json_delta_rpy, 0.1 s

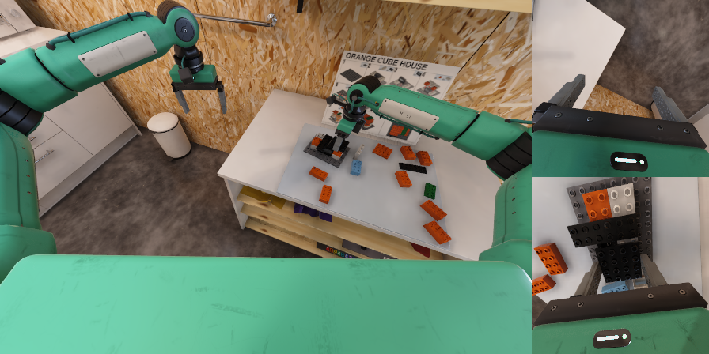R 641 -283 75, 0 0 -100, 83 -56 0, 63. L 620 199 235, 0 0 -100, 0 100 0, 110. Base. Camera 128 1 574, 57 1 -82, 1 -100 0

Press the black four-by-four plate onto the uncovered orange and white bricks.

{"right": {"position": {"x": 1.0, "y": 1.8, "z": -2.0}, "rotation": {"roll": 0.0, "pitch": 0.1, "yaw": -0.5}, "grip": 0.48}}
